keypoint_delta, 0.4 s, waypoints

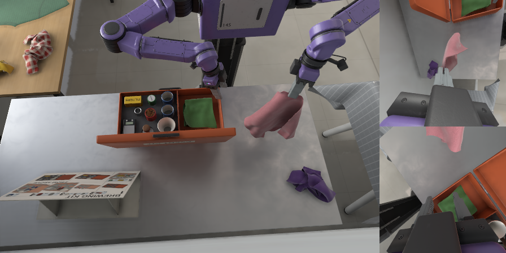R 122 918 564, 36 92 -15, -38 0 -92, 50. L 334 727 436, -12 96 -26, 28 28 92, 3. Base. Camera 1111, -1 92 40, 100 1 0

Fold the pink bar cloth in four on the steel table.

R500500499499501501499501501 L495437532488494479492494489 B500500500
